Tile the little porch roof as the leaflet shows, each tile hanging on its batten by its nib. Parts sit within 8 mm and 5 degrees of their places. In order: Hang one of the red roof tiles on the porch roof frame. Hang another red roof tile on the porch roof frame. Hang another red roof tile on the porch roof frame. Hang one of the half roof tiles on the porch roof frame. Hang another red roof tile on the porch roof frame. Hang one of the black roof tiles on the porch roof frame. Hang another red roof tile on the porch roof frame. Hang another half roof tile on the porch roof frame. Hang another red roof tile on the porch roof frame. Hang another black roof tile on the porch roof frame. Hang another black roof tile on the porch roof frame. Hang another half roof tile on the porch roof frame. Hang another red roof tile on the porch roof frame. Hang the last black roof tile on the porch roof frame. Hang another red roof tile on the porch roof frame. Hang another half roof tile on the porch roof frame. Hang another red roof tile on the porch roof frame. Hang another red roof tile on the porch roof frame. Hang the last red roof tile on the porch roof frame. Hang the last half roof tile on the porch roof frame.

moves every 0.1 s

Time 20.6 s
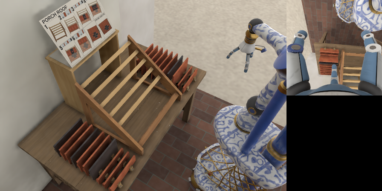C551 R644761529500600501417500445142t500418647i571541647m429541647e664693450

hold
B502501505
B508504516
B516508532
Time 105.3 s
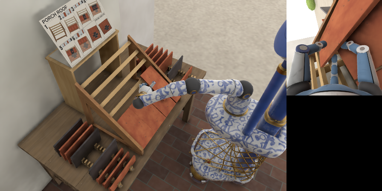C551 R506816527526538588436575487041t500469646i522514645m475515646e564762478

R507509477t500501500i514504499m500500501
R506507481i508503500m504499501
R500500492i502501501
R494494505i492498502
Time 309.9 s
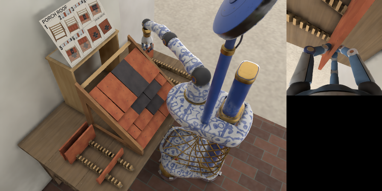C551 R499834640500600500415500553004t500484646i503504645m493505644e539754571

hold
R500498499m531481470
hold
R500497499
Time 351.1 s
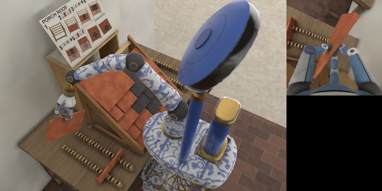C551 R388776436466585460423499563003t500483646i506504645m496504647e488702464

R514448508500510500500
R518452511500512500500
R523459513500515499500
R526465516499518499500
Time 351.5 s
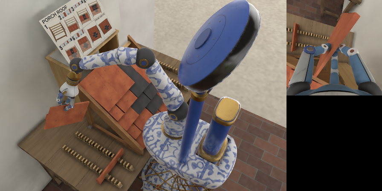C551 R395757440459585467435499576003t500483646i506504645m496504647e501691458

R526469517499518500500
R526471517500518500500
R526471518500518500500
R526472519500518500500
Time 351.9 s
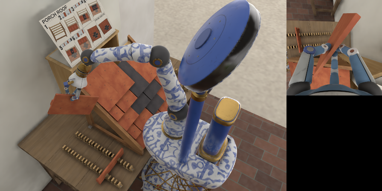C551 R406745448451584478458499591003t500483646i506504645m496504647e516682451

R526475521500518499500
R525480522500518499500
R525486522500519500500
R525491522500518500500
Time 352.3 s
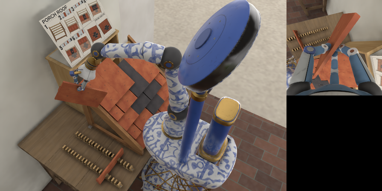C551 R416737458447584492484500599003t500483646i506504645m496504647e528679444

R524494522501516500500
R520496520501514499500
R515497516500511499500
R510497510500507500500
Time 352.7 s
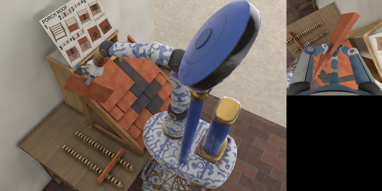C551 R424736466447585502503499600003t500483646i506504645m496504647e534678440

hold
R502497501500501500500
hold
hold
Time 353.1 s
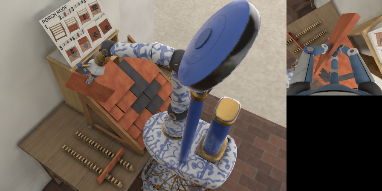C551 R425736468447585505507499600003t500483646i506504645m496504647e535678439

hold
hold
R500498499
hold
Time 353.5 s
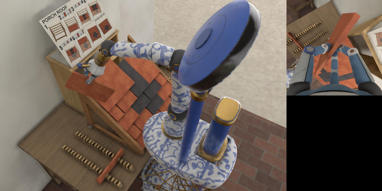C551 R425736467447585505507499600003t500483646i506504645m496504647e535678439

hold
R501498500
hold
hold
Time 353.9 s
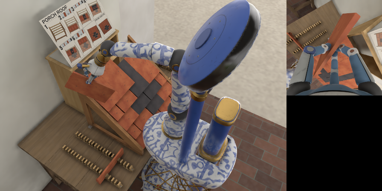C551 R425736467447585505507499600003t500483646i506504645m496504647e535678439

B498494500
B495485500
B491474500
B488466500
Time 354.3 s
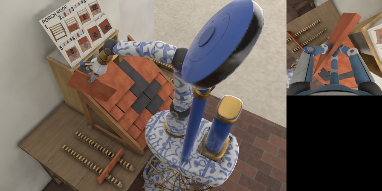C551 R428736470447585505507499600003t500483646i506504645m496504647e540678443

B486461500
B486459500
B487461500
B489466500
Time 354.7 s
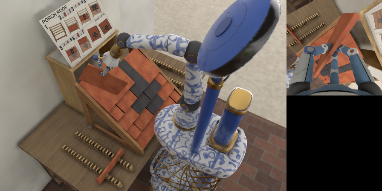C551 R443736483447585505507499600003t500483646i506504645m496504647e553678454

B491474500
B494484500
hold
hold
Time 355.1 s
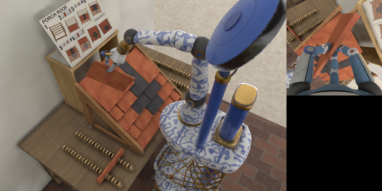C551 R450736488447585504507499600003t500483646i506504645m496504647e560678459

hold
hold
hold
hold
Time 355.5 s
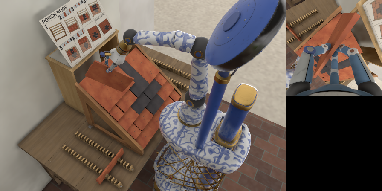C551 R449736488447585505507499600003t500483646i506504645m496504647e559678459

R506498510500503500500
R513499523500507500500
R520499537500512500500
R524500544500515500500
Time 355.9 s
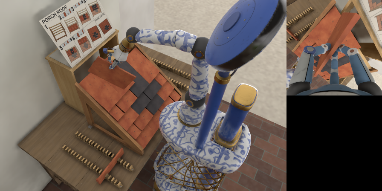C551 R454736496448585510517499599003t500483646i506504645m496504647e561678459

R525500548500516500500
R525500548500515500500
R525501548500515500500
R524504546500515500500
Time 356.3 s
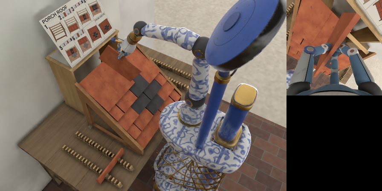C551 R464737517451585520538500592003t500483646i506504645m496504647e562677460

R518510539500513500500
R512516531500510500500
R506517520501506500500
R502513511501504500500
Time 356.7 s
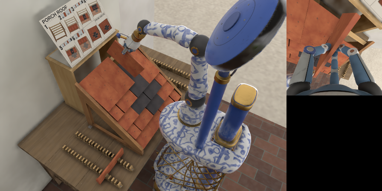C551 R469744531454585527551500586003t500483646i506504645m496504647e560678463

R501506504
hold
hold
hold
